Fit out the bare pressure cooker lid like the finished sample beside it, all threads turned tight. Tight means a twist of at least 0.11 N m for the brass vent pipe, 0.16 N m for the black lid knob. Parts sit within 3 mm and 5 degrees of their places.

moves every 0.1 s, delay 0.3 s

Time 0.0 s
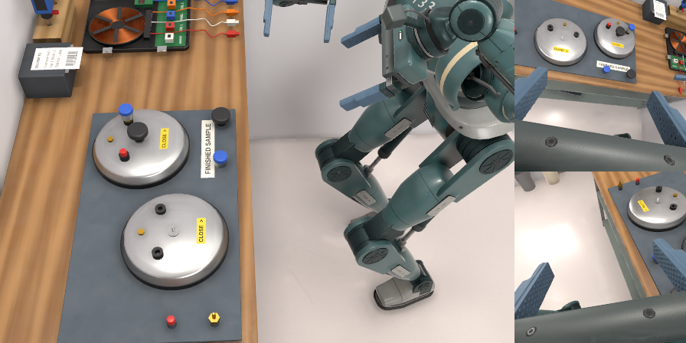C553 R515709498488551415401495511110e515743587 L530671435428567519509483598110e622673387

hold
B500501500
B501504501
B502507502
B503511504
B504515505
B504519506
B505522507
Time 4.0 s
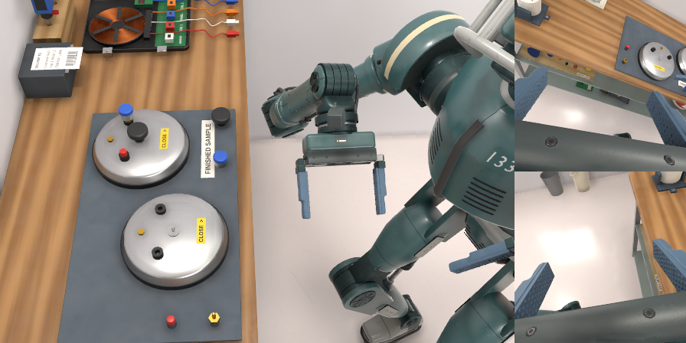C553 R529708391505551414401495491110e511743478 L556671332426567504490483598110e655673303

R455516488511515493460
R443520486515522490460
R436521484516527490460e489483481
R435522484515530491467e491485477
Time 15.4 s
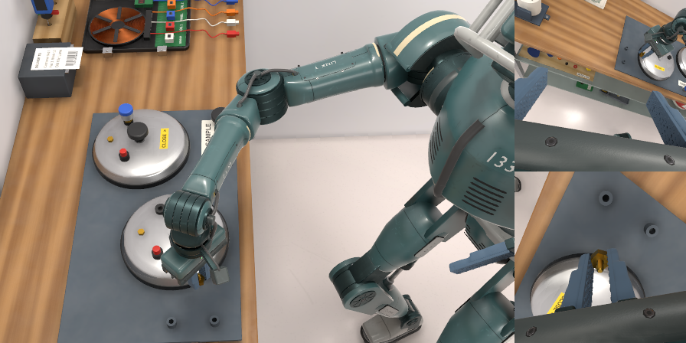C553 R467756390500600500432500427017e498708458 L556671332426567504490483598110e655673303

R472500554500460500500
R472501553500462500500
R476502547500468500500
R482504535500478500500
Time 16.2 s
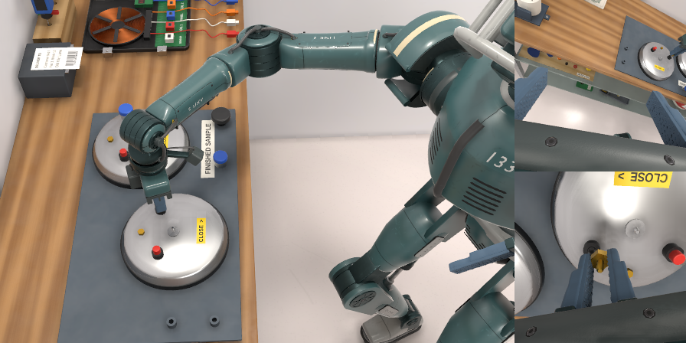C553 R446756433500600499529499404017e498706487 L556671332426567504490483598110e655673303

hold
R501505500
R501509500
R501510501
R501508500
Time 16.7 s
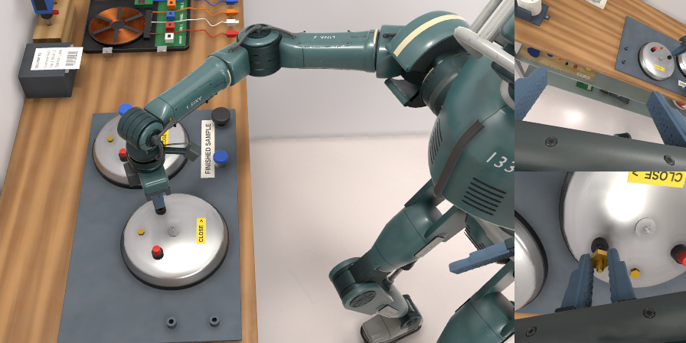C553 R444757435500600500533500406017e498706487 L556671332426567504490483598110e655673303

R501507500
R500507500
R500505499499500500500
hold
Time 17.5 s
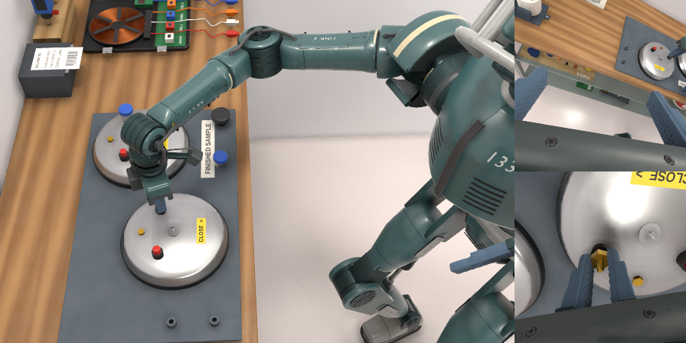C553 R445761436500600500533500406017e498708488 L556671332426567504490483598110e655673303

R500505500501557500500
R500505500501557500500
R500505500501557500500
R500505500500557500500
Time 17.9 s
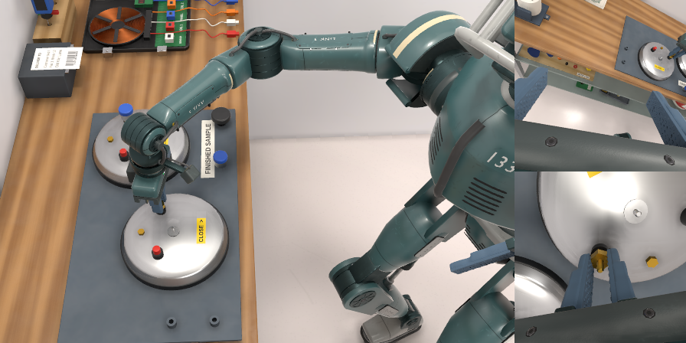C553 R445761436500600500483500401017e498709488 L556671332426567504490483598110e655673303

R500505500500557500500
R500505500500556499500
R500505500501557499500
R500504500501558499500
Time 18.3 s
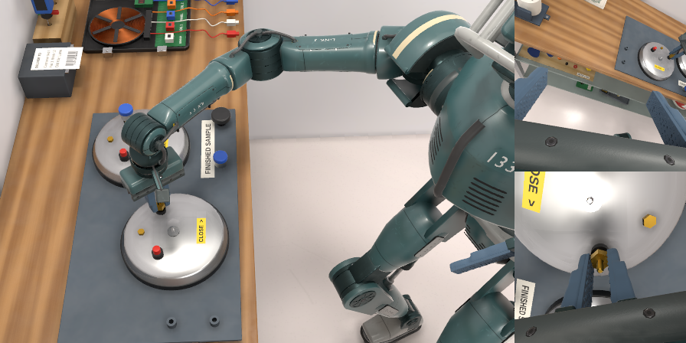C553 R445761435499600500416499445017e498710488 L556671332426567504490483598110e655673303

R500504500501557500500
R500504500500556500500
R500504500500557500500
R500504500501557499500
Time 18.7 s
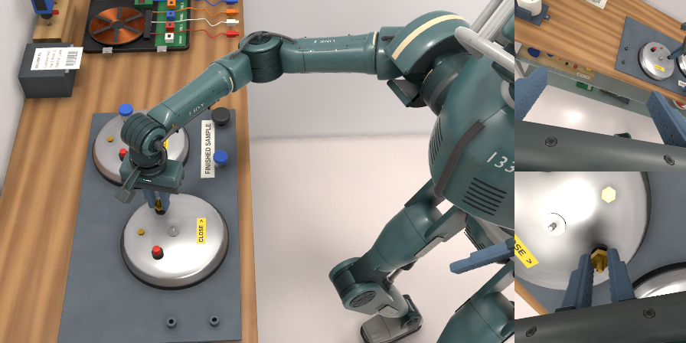C553 R445761435500600500405500532017e499711488 L556671332426567504490483598110e655673303

R500504500501558499500
R500504500501558500500
R500504500500557500500
R500504500500557500500
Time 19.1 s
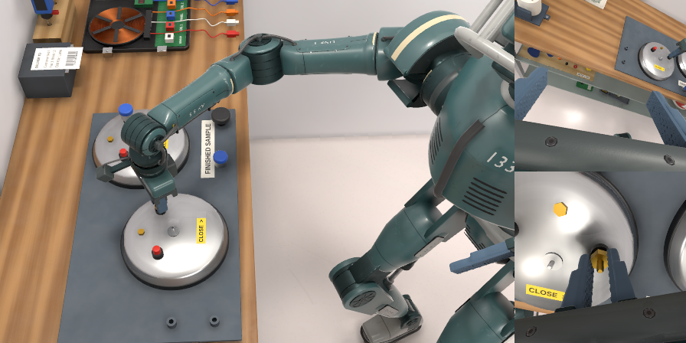C553 R445761435500600500458500591017e499712487 L556671332426567504490483598110e655673303

R500504500501557500500
R500504500501557499500
R500503500500556499500
R499503500500557500500
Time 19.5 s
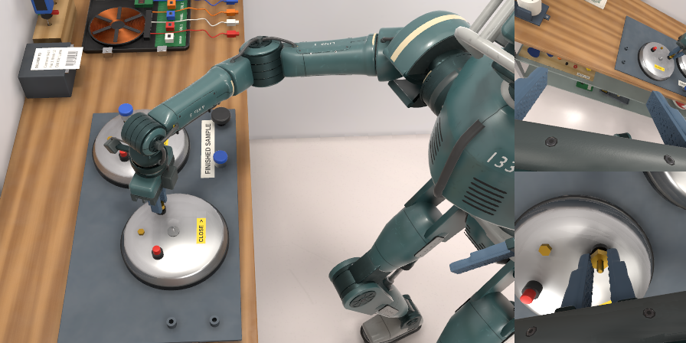C553 R445761435500600500538500592017e499714487 L556671332426567504490483598110e655673303

R499503500501557500500e502509496
R499503500501557500500
R499503500500553500500
R499503500500535500500
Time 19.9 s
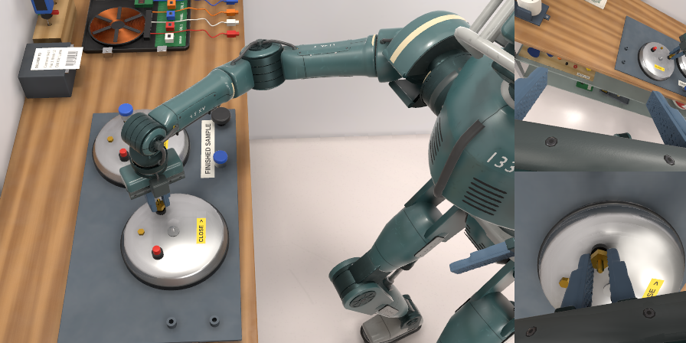C553 R445761435500600500593500536017e499715487 L556671332426567504490483598110e655673303

hold
hold
hold
R499503500500501500510
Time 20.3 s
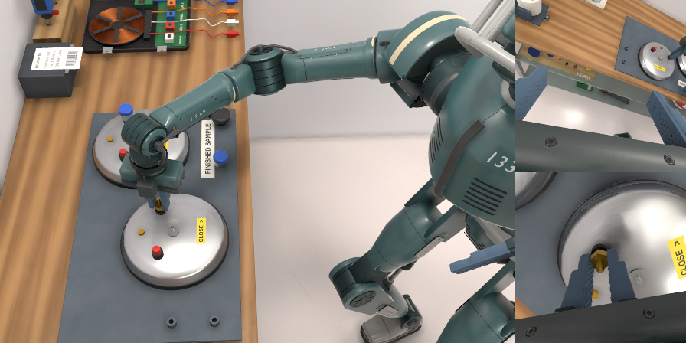C553 R445761435500600500598500479017e500718486 L556671332426567504490483598110e655673303

hold
hold
hold
R500500500500488500500
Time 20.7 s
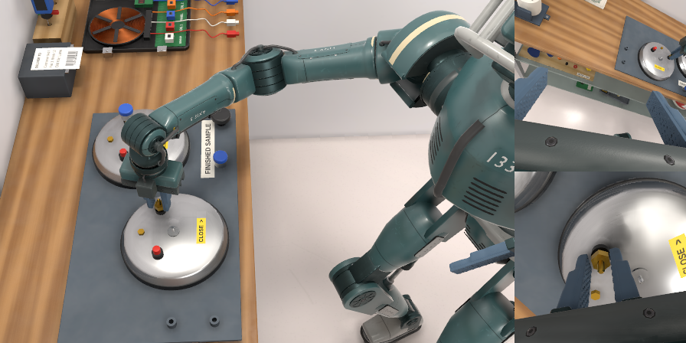C553 R445762436500600500597500476026e500718486 L556671332426567504490483598110e655673303

R500500500500466500500
R500500500500450500500
R500500499499445500500
R500500500499445500500
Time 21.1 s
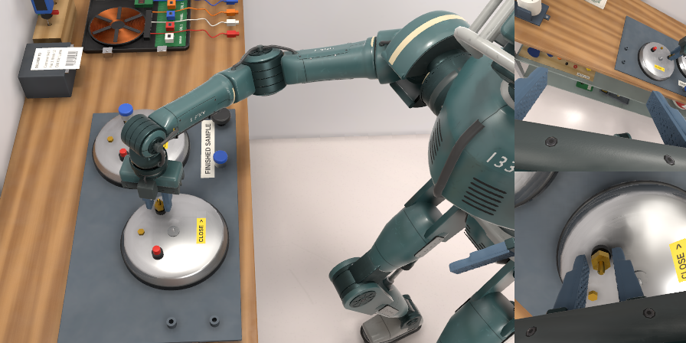C553 R445762435500600500599500488027e500718485 L556671332426567504490483598110e655673303

R500500501500444500500
R500500500500444500500
R500500500500444500500
R500500500499444500500
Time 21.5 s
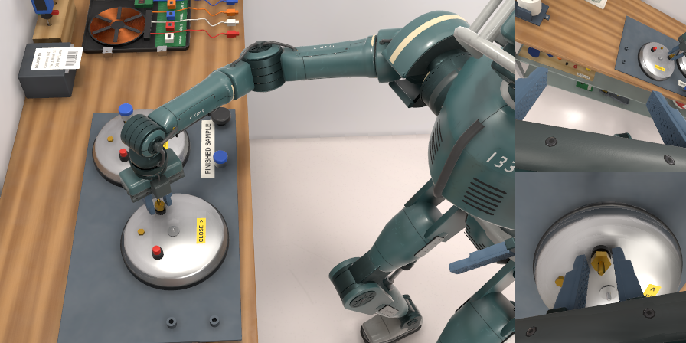C553 R445762435500600500578500562027e500716486 L556671332426567504490483598110e655673303

R500500500499445500500
R501500500499445500500
R501500499500444500500
R500500500500444500500
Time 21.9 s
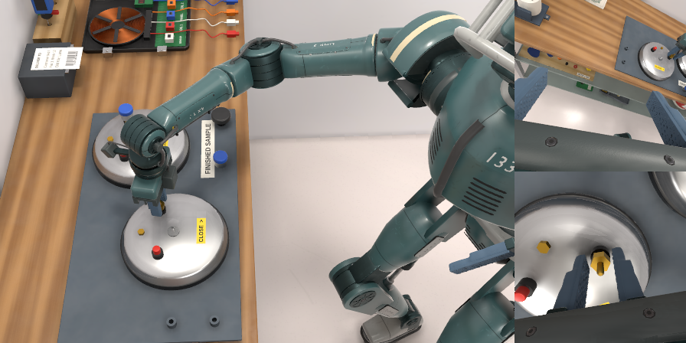C553 R445762436500600500509500600027e499714487 L556671332426567504490483598110e655673303

R500500500499445500500
R500500500499444500500
R500500500499445500500
R500500500499445500500
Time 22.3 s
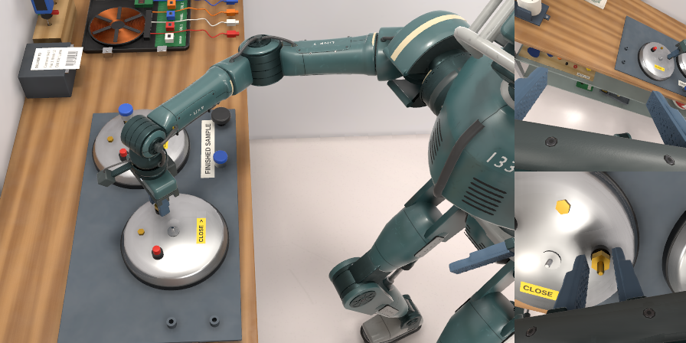C553 R445762435500600500443500582027e499713487 L556671332426567504490483598110e655673303

R500500500500444500500
R500500500500444500500
R500500500499445500500
R500501500499445500500
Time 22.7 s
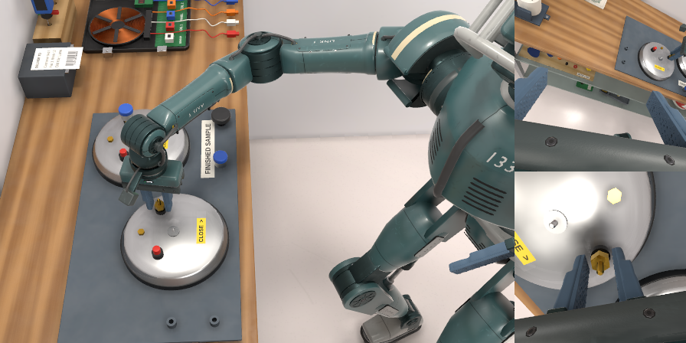C553 R445762435500600500400500505027e499711488 L556671332426567504490483598110e655673303

R500500500499444500500
R500500500500444500500
R500500500500444500500
R500500500499444500500
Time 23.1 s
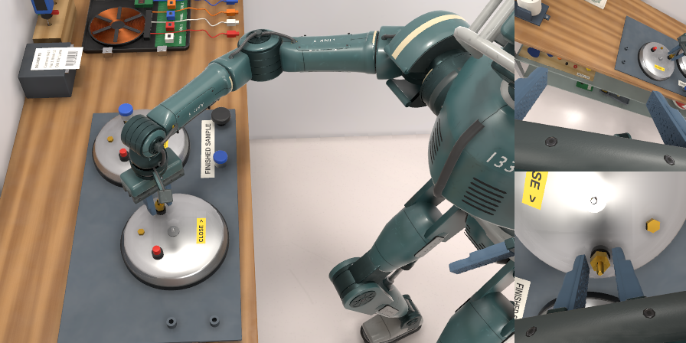C553 R445762435500600500427500432027e498710488 L556671332426567504490483598110e655673303

R500500500499445500500
R500500500500457500500
R500500499500478500500
hold
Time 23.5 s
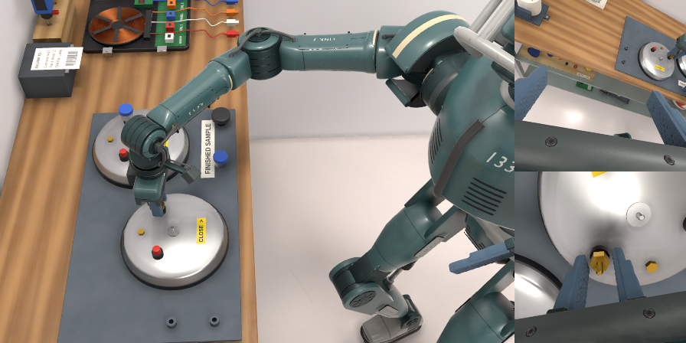C553 R445762436500600500499500400027e498709488 L556671332426567504490483598110e655673303

R500500500500499500500
R500500501500500500480
hold
hold
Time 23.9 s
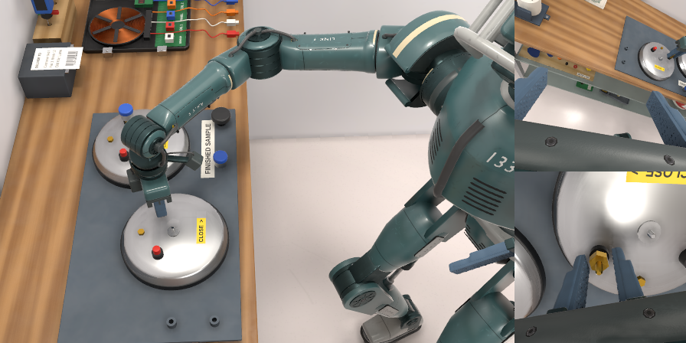C553 R445762435500600500528500404027e498708488 L556671332426567504490483598110e655673303

hold
R500500500500512500500
R500500500500533500500
R500500500500549500500
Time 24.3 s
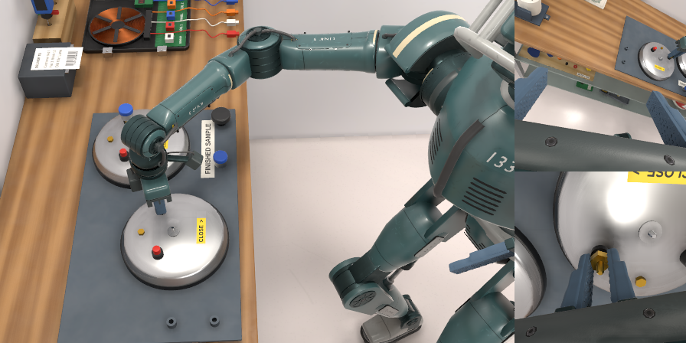C553 R445762436500600500528500404017e498708488 L556671332426567504490483598110e655673303

R500500500501555500500
R500500500501556500500
R500500500501556500500
R500500500501556500500
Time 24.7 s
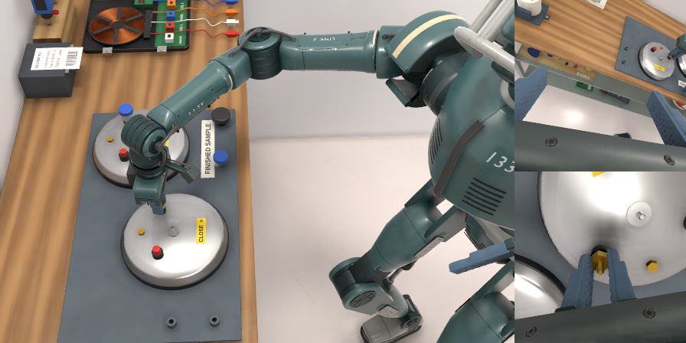C553 R445762436500600500478500402017e498709488 L556671332426567504490483598110e655673303

R500500500501556500500
R500500500501556500500
R500500500501556500500
R500499500501556500500
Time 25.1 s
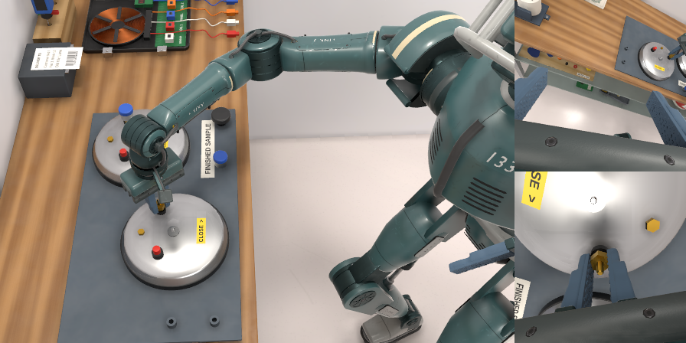C553 R445762436500600500414500448017e498710488 L556671332426567504490483598110e655673303

R500499500501555500500
R500499500500556500500
R500499500500556500500
R500499500501555500500
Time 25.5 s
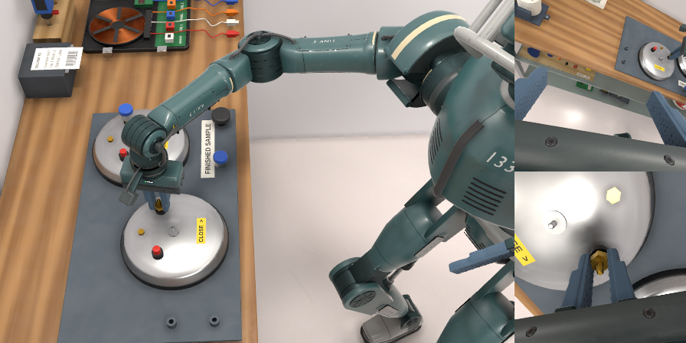C553 R445762436500600500403500526017e499711488 L556671332426567504490483598110e655673303

R500499500500555500500
R500499500500556500500
R500499500501556499500e501505497
R499499500500556499500
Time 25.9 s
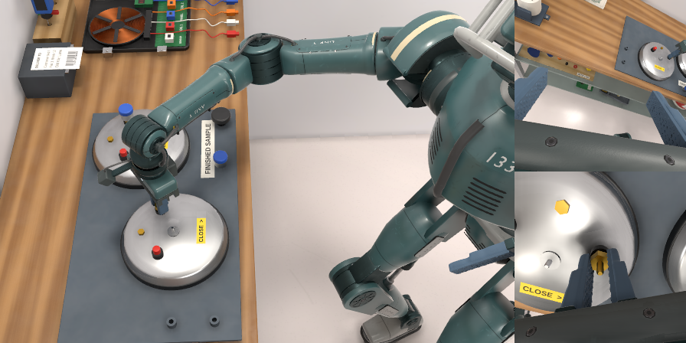C553 R445762436500600500452500588017e499712488 L556671332426567504490483598110e655673303

R499499500501556500500
R500499500501556500500
R500499500501556500500
R500499500501556500500
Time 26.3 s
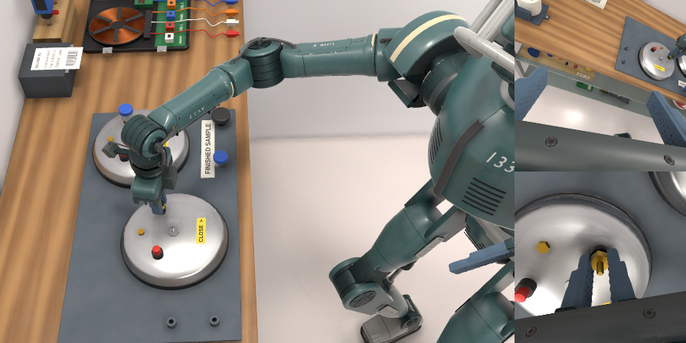C553 R445763435500600500520500598017e499714487 L556671332426567504490483598110e655673303

R500499500501555500500
R500498500501556500500
R500498500500556500500
R500498500500544500500
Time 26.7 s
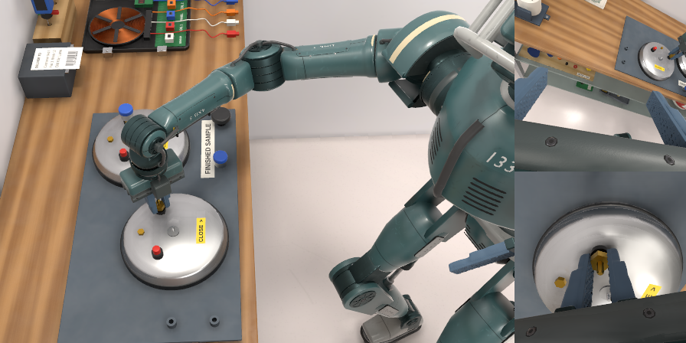C553 R445763435500600500590500544017e499716487 L556671332426567504490483598110e655673303

R500498500500522500500
hold
hold
hold
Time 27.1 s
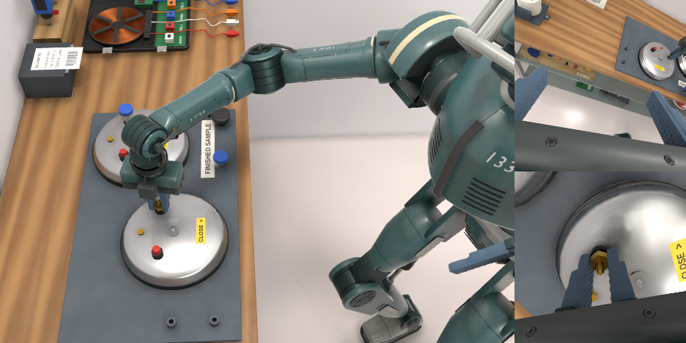C553 R445763435500600500597500478017e500718486 L556671332426567504490483598110e655673303

hold
R500497500
hold
R500496501
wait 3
R500498500500500499510
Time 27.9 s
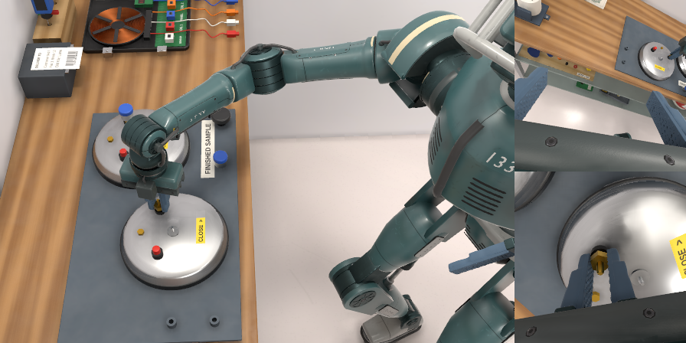C553 R445762435500600500597500476017e500718486 L556671332426567504490483598110e655673303

hold
hold
hold
R501501499500488500500
R501501499500467500500
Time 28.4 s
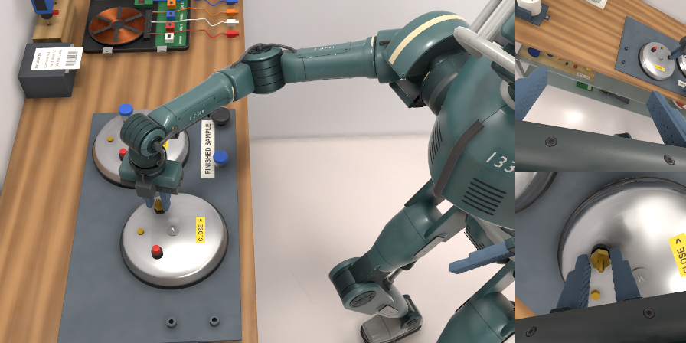C553 R445762436500600500597500476027e500717486 L556671332426567504490483598110e655673303

R500500500500450500500
R500500501499445500500
R500500500499445500500
R500500500500445500500
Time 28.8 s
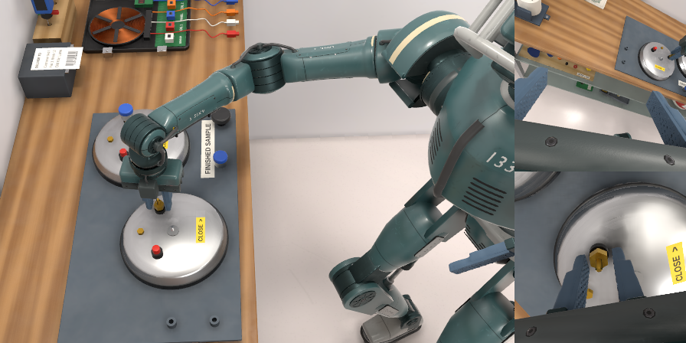C553 R445762435500600500599500489027e500717486 L556671332426567504490483598110e655673303

R500500500500445500500
R500500500499444500500
R500500500499444500500
R501500500499444500500
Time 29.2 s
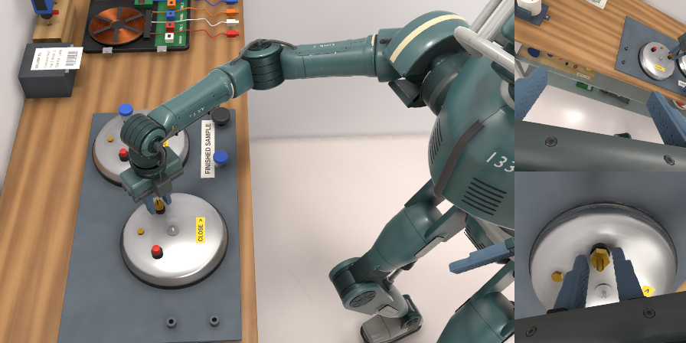C553 R445762435500600500572500569027e499715486 L556671332426567504490483598110e655673303

R500500500499445500500
R500500500500444501500
R500500500500444501500
R500500500499445500500
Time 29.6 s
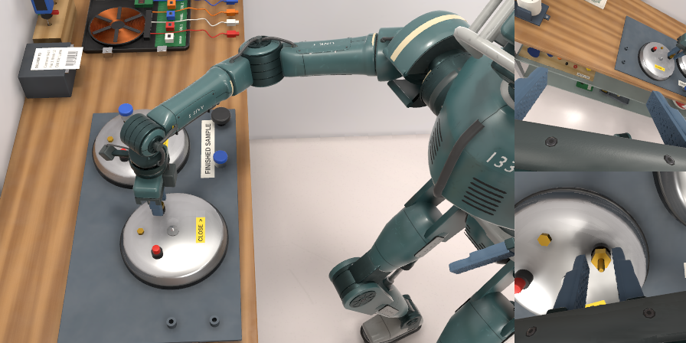C553 R445762435500600500499500600027e499713487 L556671332426567504490483598110e655673303

R500500500499445499500
R500500500500444500500
R500500500500444500500
R500500500499444500500
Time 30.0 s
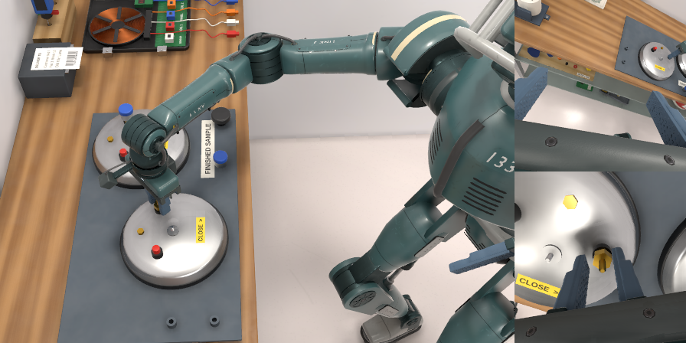C553 R445762435500600500435500576027e499712488 L556671332426567504490483598110e655673303

R500500500499445500500
R500500500499445500500
R500500500500445500500
R500500500500445500500
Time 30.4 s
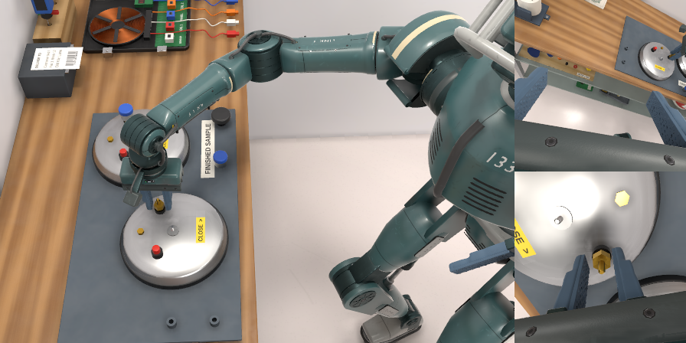C553 R445762435500600500400500495027e498710488 L556671332426567504490483598110e655673303

R500500500499444500500
R500500500499444500500
R500500500499445500500
R501500499500445500500
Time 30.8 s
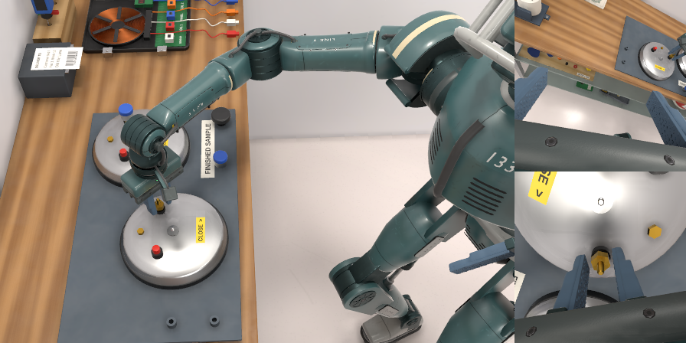C553 R445762436500600500427500432027e498709488 L556671332426567504490483598110e655673303

R500500500500456500500
R500500500500477500500
hold
hold
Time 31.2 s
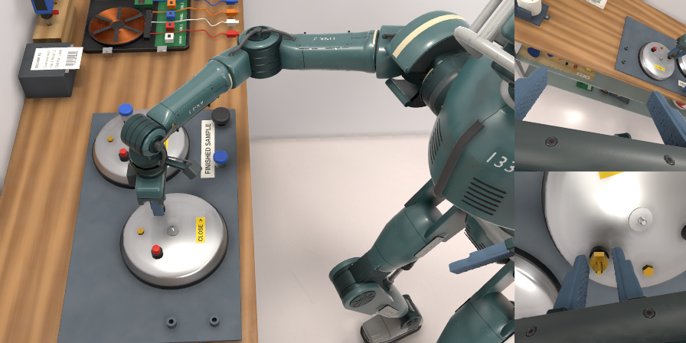C553 R445762436500600500508500400027e498708488 L556671332426567504490483598110e655673303

R500500500500500500480
hold
hold
hold
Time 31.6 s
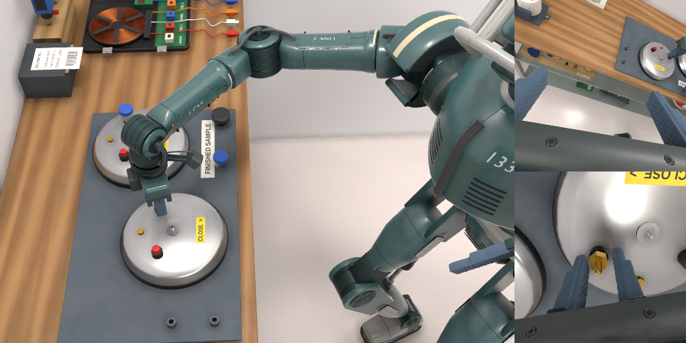C553 R445762436500600500528500404027e498708488 L556671332426567504490483598110e655673303

hold
hold
R501500498500512500500
R501500498500533500500
R501500498500550500500
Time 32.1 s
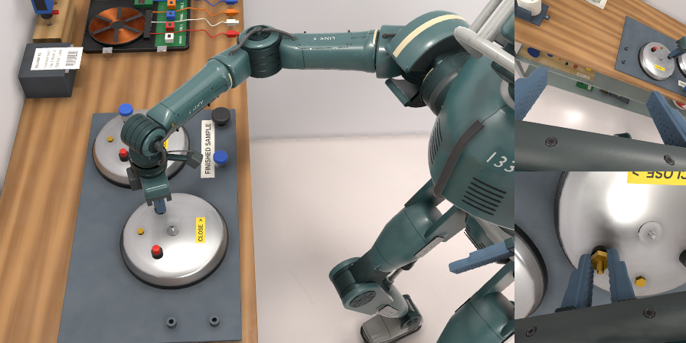C553 R445762436500600500528500404017e498708488 L556671332426567504490483598110e655673303

R501500498500555500500
R501500499500557500500
R501500499501557500500
R501500499501556500500
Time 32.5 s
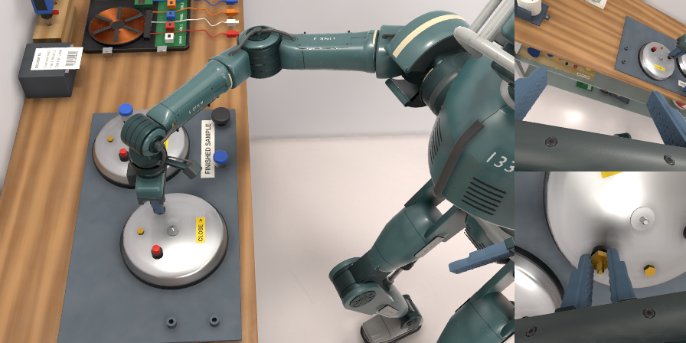C553 R445762436500600500499500400017e498708488 L556671332426567504490483598110e655673303

R501499499500556500500
R501499499500556500500
R501499499500556499500
R501499499500557499500
